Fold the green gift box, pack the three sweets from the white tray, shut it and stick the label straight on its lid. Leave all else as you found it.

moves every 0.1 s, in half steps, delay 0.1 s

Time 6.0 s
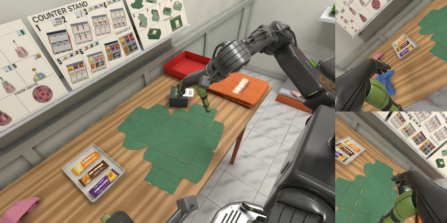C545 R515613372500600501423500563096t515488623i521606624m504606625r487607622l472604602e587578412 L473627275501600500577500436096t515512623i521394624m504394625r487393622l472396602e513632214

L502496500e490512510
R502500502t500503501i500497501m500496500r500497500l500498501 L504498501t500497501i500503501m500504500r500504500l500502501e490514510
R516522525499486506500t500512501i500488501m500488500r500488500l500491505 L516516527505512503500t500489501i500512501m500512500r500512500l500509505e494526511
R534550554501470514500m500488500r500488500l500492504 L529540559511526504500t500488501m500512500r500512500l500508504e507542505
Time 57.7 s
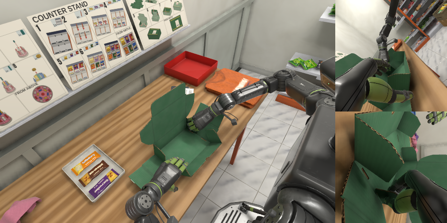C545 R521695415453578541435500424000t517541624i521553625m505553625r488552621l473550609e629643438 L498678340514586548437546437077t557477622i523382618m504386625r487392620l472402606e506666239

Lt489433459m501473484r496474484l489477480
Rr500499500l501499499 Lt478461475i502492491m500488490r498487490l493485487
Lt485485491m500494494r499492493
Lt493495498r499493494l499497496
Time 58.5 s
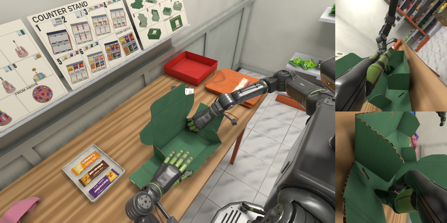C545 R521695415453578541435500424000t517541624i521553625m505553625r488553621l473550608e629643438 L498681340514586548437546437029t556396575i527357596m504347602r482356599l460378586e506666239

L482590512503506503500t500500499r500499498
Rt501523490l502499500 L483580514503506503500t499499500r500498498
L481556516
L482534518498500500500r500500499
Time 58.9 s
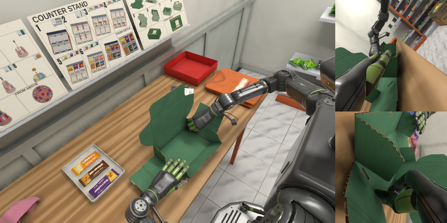C545 R521695415453578541435500424000t516541624i521553625m505553625r488553621l473551609e629643438 L494699343516585550433546442029t556396574i527357596m504347602r482355598l460377585e509674246

L483520518496500499500r500500499
L484520520493502495500
L482520522490504494500m501502503
L482518522489504494500i499504505m501504506
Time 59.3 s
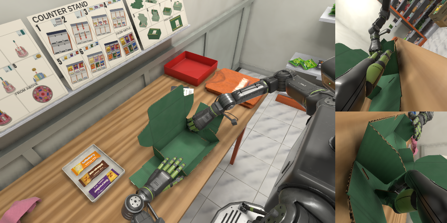C545 R522695415453578541435501424000t516541624i521553625m505553625r488553621l473552609e629643438 L490702348520585549434548442033t556396574i527353592m503343597r481356599l460377585e507676253

L483516524487504495500i499505507m501506507r501498497
L485518524487504495500i499506508m502506508r501498496
L486520521487504497500i500507509m503507508
L486520520487506497500i500508510
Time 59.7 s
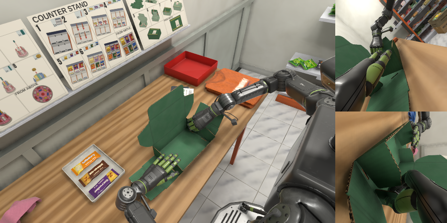C545 R521695415453578541435500424000t516541624i521553625m505553625r488553621l473552609e629643438 L486703354528586542436549442032t556396574i526352590m503346601r483357601l460377585e502675266

L487522517487506497500i500509511m503504504
L491522516487504497500i501509512m503502503
L493520514489504498500i501510512m502501501
L496520511489504498500i502509511m500499499
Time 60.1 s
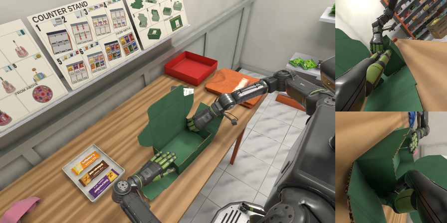C545 R522695415453578541435501424000t516541624i521553625m505553625r488553621l473552609e629643438 L484705357534587537436550442030t556396574i525353592m506349605r483357601l462375583e500673273

L501518506m499498497
L501518504490498502500i502508509
Lm499498498l497504504
Rt501522490 L502518500490498502500i500509510m499499499l496504505
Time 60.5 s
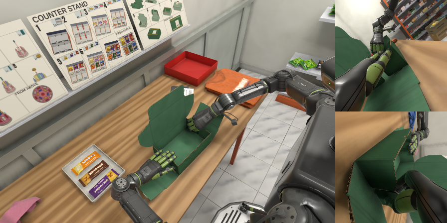C545 R522695415453578541435501424000t516541624i521553625m505553625r488553621l473552609e629643438 L483705359536586535435550442030t556396574i528354594m505347602r483357601l462374581e499672277

Li499510510r499498497l496504505
Li498510511l497505506
Li498510511l497507508
R500500500500500500500 Ll497507508
Ll497507508
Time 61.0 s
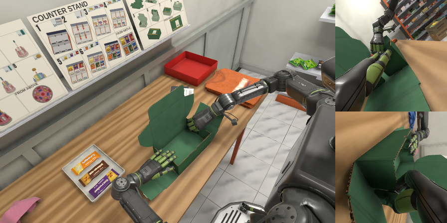C545 R522695415453578541435501424000t516541624i521553625m505553625r488553621l473552609e629643438 L484705359536586536435550443030t556396574i528356596m504347602r483358601l460375582e499672277

Ll497507507
Li499509509
R500500500500500500500 Ll498507507
Li498509509
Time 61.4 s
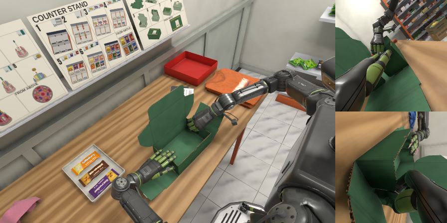C545 R522695415453578541435501424000t516541624i521553625m505553625r488553621l473552609e629643438 L484705359535586536435550443029t556396574i527357597m504347602r483358602l460377584e499672277

Ll498506506
Li498508508
Rt500522491l501497498
Rt500512495i499492497m500498499l500498499 L500524498l498506506
Rt500501500i500499500m500499500r500499500l501500500 L499526496i499507507
Rt500498500i500502500m500502500r500502500l500502501 L499528496
Rt500496500i500504500m500504500r500504500l500503500
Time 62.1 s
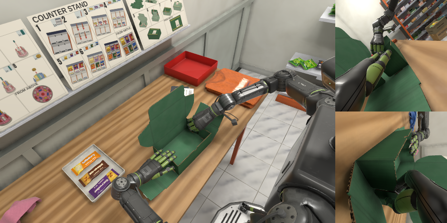C545 R522695415453578541435501424000t516539624i521554626m505554625r488553621l473552609e629643438 L483705359535586536435550443029t556396574i526357597m504347602r483358602l460377584e499672277

Rt500492499i500509499m500508500r500510500l500516501
Rt499489500i500511500m500510500l500515500 Li500508509l498507507
R505482497490502494500t499493500i500508500r500508500
R522446489472504484500i500503500 L502524498
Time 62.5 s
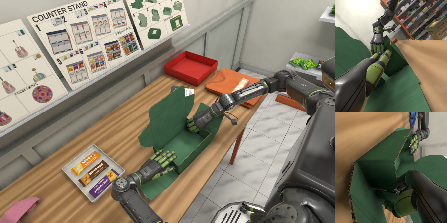C545 R522695415454579540435501424019t516530624i521564625m505563625r488563621l473566610e630642438 L483705359535586537435551443030t556396574i526356596m504347602r483358602l460377584e499672277

R533418484460504478500 Ll498507508
R538412487456502477500 Li500510510
R541418499451498482500 Ll499508508
R540426514446494489500 Ll498507507
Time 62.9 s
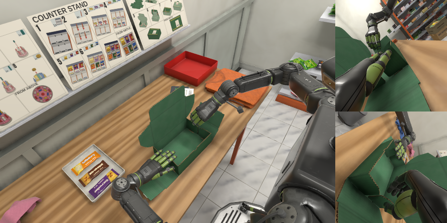C545 R529681411466592520433491426022t515529624i521565625m505565625r488566621l473568609e633634440 L484705359535586537435551443030t556396574i526356596m504347602r483358602l460376584e499672277

R541438528446490496500t500499500i500501500m499501500r500501500l500501500
R541450538449490499500 L500526498i501509509l497507507
R548464549455492502500
R557484565466494505500
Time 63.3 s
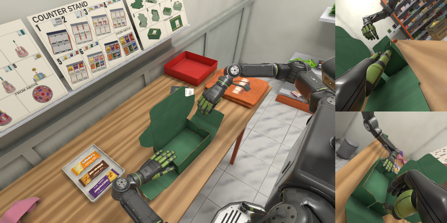C545 R540666416470593477437463432023t515528624i521566625m504566625r488566621l473569609e643635439 L484705359535586537435551443029t555396574i527357597m504347602r483358602l461377585e499672277

R562506574477496509500 Ll497508507
R560526575486500509500
R551548564491500506500e523510493
R534576542e507516494 Ll497508507
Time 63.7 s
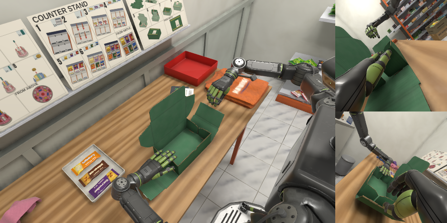C545 R554668431464586463441448438024t515528624i521566625m504566625r488567621l473569609e651637436 L484705359535586537435551443029t556396574i527357597m504347602r483358602l461378586e499672277

R517580521498500500500e495522497 Ll497506506
R504548507
hold
Ll497507507
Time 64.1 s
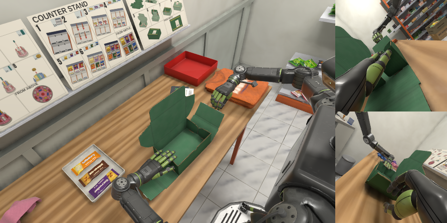C545 R557681435463584461442446439024t515528624i521566625m504566625r488567621l473569609e650640436 L484705359535586537435551443029t556396574i527357597m504347602r483358602l460378585e499672277

hold
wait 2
R496500501 Ll497507506
Li500508509
hold
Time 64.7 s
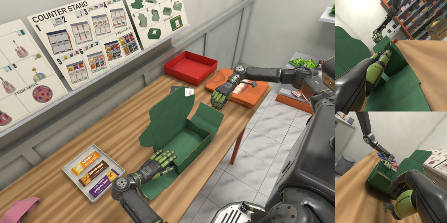C545 R557680435464585461442447438024t515528624i521566625m504566625r488567621l473569609e650640436 L484705359535586537435551443029t556396574i527357597m504347602r483358602l460378585e499672277

R496500499 Li500508509l497506506
hold
hold
L498524498491498506500l498507507
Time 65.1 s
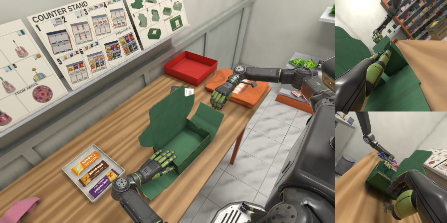C545 R557681435464585461442447438024t515528624i521566625m504566625r488567621l473569609e650640436 L484705359535586536435551443030t556396574i527355596m504347602r483358602l460377585e499672277

L496524501497498513500
L498524500496498511500
hold
Li500510511
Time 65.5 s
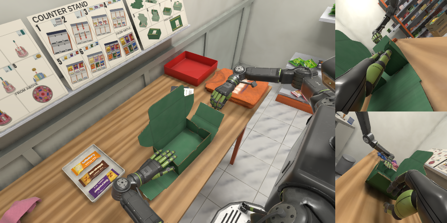C545 R557681435464585461442447438024t515528624i521566625m504566625r488567621l473569609e650640436 L483705360531586540433550445030t556396574i527355595m504347602r483358602l459380587e500673276

Ll499504505
Ll500504504
R489506494 Ll500504504
R475514487 Ll500505505
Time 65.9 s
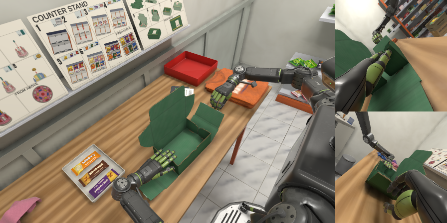C545 R557681435464585461442447438024t515528624i521566625m504566625r488567621l473569609e650640436 L483705360531586540433550445030t556396574i526355596m504347602r483358602l460378587e500673276

R464520475 Li501510511
R458520466
R456500460 L499528496488498503500i501510510l498503503
R458478460 Li501512512l498503502
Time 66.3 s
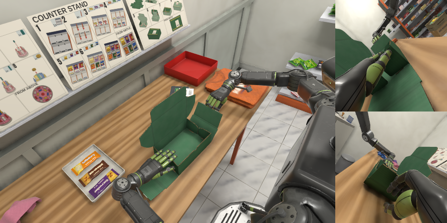C545 R549684429464585461442447438024t515528624i521566625m504566625r488567621l473569609e646644436 L483705360531586541433550445030t556396574i526355595m504347602r483358602l461379588e500673276

R458468460m501500500 L499530496i501511511
R458474458 L500534498i501512511l497503501
R456484457e479494505 L502536498l497503501
R455494455 L502538500l497503501
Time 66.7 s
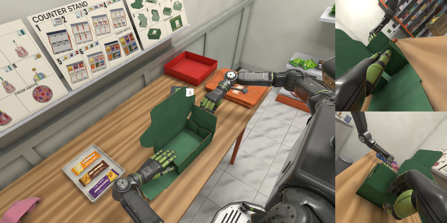C545 R539678419464585461442447438023t515528624i521566625m505566625r488567621l473569609e640643437 L483705360531586542433550446029t556396574i526357597m504347602r483358601l461378587e500673276

R456506459 L502538498i501512511l497503501
R460520460 Ll497503501
R473528469m499501500 Li502512512l497503500
R487530480 Ll497502500
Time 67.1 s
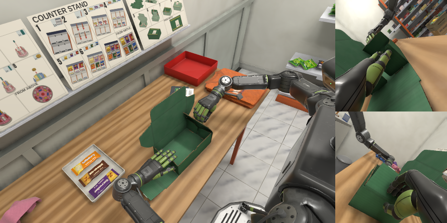C545 R532681411463585461442447438022t515528624i521564624m504566625r488567621l473569609e635646437 L483706360531585542433551446029t556396574i526356595m504347602r483358601l460376585e500673276

R493534487 Li502512512l498501499
R492540492502500498500i501502501m500501501 Li502512513l499502500
R493540495507500492500 L502530498r500497496l500502502
R494540499512500487500 Lr500497496
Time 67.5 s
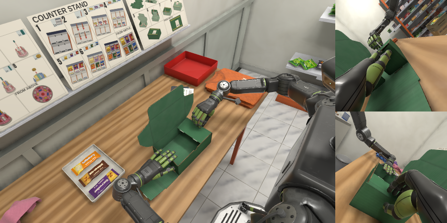C545 R531685409463584461442446439024t515528624i521567625m504567624r488567621l473569609e634648436 L483706360532586540434551445031t556396574i527354592m504347602r483357601l458377582e500673277

R491548498518500480500 Lr500497495l500502503
R489552498523500474500m500496501 Li502514516l501502504
R493546504525500474500i500495500m500495500e465472508 Li501515517r499497495l501503504
R493534504525500474500m500495499r500497500e465466508 Li501516518r499497494
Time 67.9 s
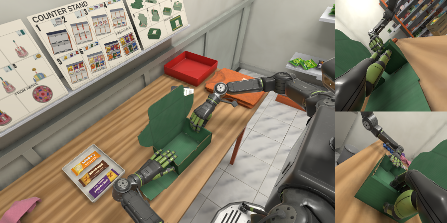C545 R529693408477594475436466431026t515528624i522569626m504569627r488569622l473569609e627644437 L483706360532586540434551445032t556396574i528352590m504347602r483357600l459376582e500673277

R493526504525502474500i500496499m500495499e462464506 Li500518519r499497494l501504505
R495520503525502476500t500502500i499495499r500499500l500496500 Li499520521r500499498
R497512505518500482500t500503500i499497499m500498499r500501500l500495500 Li499521521r500500499l501504505
R501506506510500490500t500503500i500499499l500495500 Li499521521
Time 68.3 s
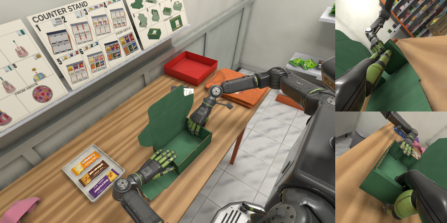C545 R528698409493599492432489428022t515529624i521566626m504566626r488567622l473566610e619638438 L483706360532585541434551445031t556396574i528353592m504347602r483358601l460377584e500673277

R504504507500500500500t500503501i500499500l500494500 Li499521521r500500499
R506502509493500508500t500503500i500501500l500499500 Li499522521r499497495l500502503
R506500509492500508500t500504500 Li499523521l500502503
R506496509490500508500t500505500 Lr499495494
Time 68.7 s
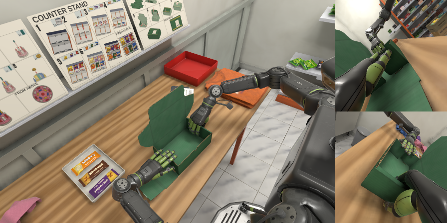C545 R529698410490599490432486428018t515533624i521566625m504566625r488568622l472566610e622639438 L483706360533585541434551445030t556396574i528355594m504347602r482358602l460377584e500673277

R504496507492502508500 Li499523521l500504505
R501496506495502505500t500504500 Lr500497496
Rt500505500 Lr500500499
Li498521519
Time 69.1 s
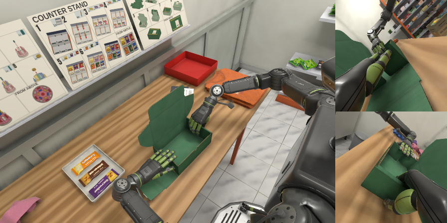C545 R530698410487598486433481428013t515538625i521567625m504566625r488568622l472567610e623641438 L483705360533585541434552445030t556396574i527356596m504347602r482358601l460377585e500673277

R501498506498502502500t500504500 Lr500500499
Rt500502499i500499500r500499500l500497499 Lr500496495
Rt501510496i500494499m500496499r500498499 Li499522519l500503503
Rt502521490i500488497m500493498r500497499
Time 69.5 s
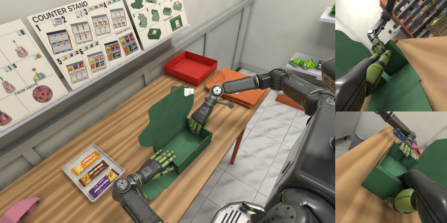C545 R530698410487598486433481428009t516542624i521566625m504566625r488568622l472567610e623641438 L483705360533585541434552446030t556396574i527356596m504347602r483359603l460377585e500673277

Rt504528484i499483494m501490496r500496499
Rt503525486 Ll499503503
R497500503503494497500t503525486m501490496l501496499
R494504499510484492500t503524487i500484494r500496499 L502532498i499520518
R493508497514480489500 L503508495485496505500l500502502
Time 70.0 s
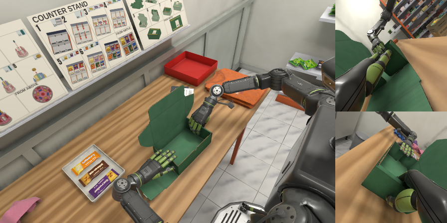C545 R530698410489599488436484425003t516546622i520564625m504564625r488565621l472566609e620640438 L483705360533585541434552445029t556396574i526357597m504347602r483358602l460378586e500673277

R493512495515478486500i500483494l500499500 L507478492482492502500
R495514495510486492500 L515458495483490498500
Rm500493498r500499500 L528444496489486496500i501508506l501499499
Rt501526486i499484495r500499500l500499500 L559452499493480497500i501494496l500498498
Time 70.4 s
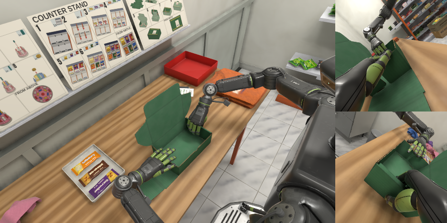C545 R528698411497600496444495417003t518546622i522564625m505562624r488562620l473564609e615638437 L486699359533588535438548437020t556396574i526376614m504347602r483358602l460380588e500673271

L593468502495476497500i501485488l500498498
L612480508497474495500i500484486l500498498e537520428
L621486512499472494500l500499499
R501514496500498498500 L621490527499472494500i500494494
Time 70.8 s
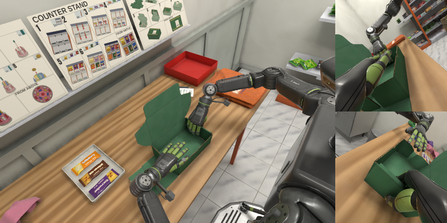C545 R529698411496600496444495417003t518546622i522565625m504563624r488562620l473563609e615638437 L506692360528588538453547425027t555396574i526361602m504347602r483358601l460377585e507677256

L612496543499474496500i500496496
L599502566499478496500
L588506585499482496500i500499498e538550571
L582508594499484496500i500499498e549554594
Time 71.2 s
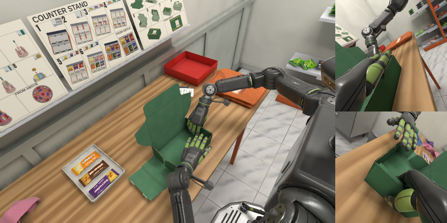C545 R529698411497600496445494417003t518546622i522565625m504562624r488561620l473563609e614638437 L530692371524588541469547417029t555396574i526356597m504347602r483358601l460377585e514685263

L579510597499484496500i500500499e557548600
L569514591497486497500e560538593
L561520581497488497500
L540530553500492498500
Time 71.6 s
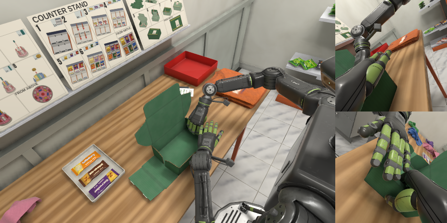C545 R529698411497600495445494417003t518546622i522565625m504563624r488562620l473563609e614638437 L545693389522588543479547414029t555396574i526356596m504347602r483358601l461378586e524692279

L517540521
L503546503
L500544498
L499536496
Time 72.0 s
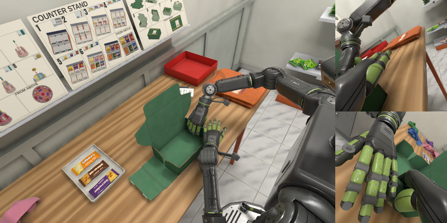C545 R529698411497600496445494417003t518546622i522565625m504563624r488561620l473563609e614638437 L551701397521587545482549414029t555396574i526357596m504347602r483358601l460375583e531695283

L499532494493500497500l500502502
Lr499497496l500502503
Lr499497495l500504505
Lr499497495l500504506
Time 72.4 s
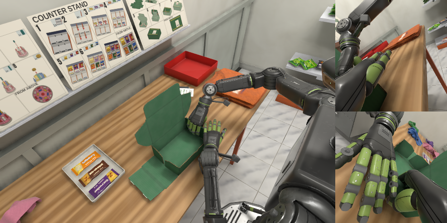C545 R529698411496600496445494417003t518546622i522565625m504563624r488562620l473563609e614638437 L550701397518587545481548415029t555396574i526357596m504347602r483358601l460374580e531695284

L501534496r500497494l500505507
L501538496r500497494l500506507
L503542493r500498497l500505507
L503546493r500499500l500506507
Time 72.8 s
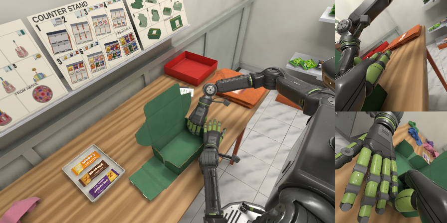C545 R529698411496600496445494417003t518546622i522565625m504563625r488562620l473563609e614638437 L550701398517587547481549415029t555396574i526357596m504347602r482355597l460374581e531695283

L503546493r500501502l501507508
L503548493l501508510
hold
Ll501507508
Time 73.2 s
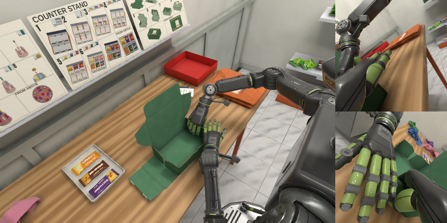C545 R529698411496600496445495417003t518546622i522565625m504563625r488562620l473563609e614639437 L550702398516587547480549415029t555396574i526357596m504347602r482355597l460375582e531695283

Rt501525486m500492496r500499500 L505548493l501509510
hold
L505550493
Ll501507508
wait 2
Ll501508509
hold
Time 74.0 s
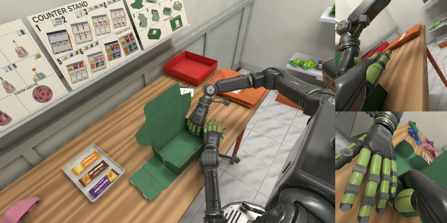C545 R529698411496600496445495417003t518546622i521565625m504563624r487561621l473563609e614639437 L550702398516587547480550416029t555396574i526357596m504347602r482355597l460376584e531695283

hold
Ll501509509
hold
Ll501508509
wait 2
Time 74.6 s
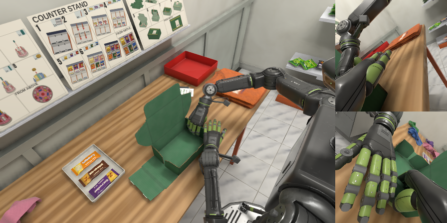C545 R529698411496600496445495417003t518546622i521565625m504563624r487561621l473563609e614639437 L550702398516587547480550416029t555396574i526357596m504347602r482355597l460378586e531695283

L504550491l501508509
L504550491
Rt502524487i499482494r500498500 Ll501508509
Ll501508509
hold
Ll501508509
Ll501509509
Rr500497499 L503536493
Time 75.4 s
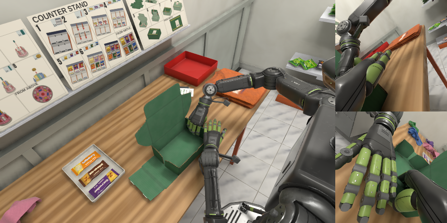C545 R529698411496600496445495417003t518546622i521565625m504563624r487561621l473563609e614639437 L550701398516587548480550416029t555396574i526357596m504347602r482355597l460376584e531695283

L499504496l501509509
L497472503l501508508e482490518
L492444508e460480525
L491438506l499499499e462478525
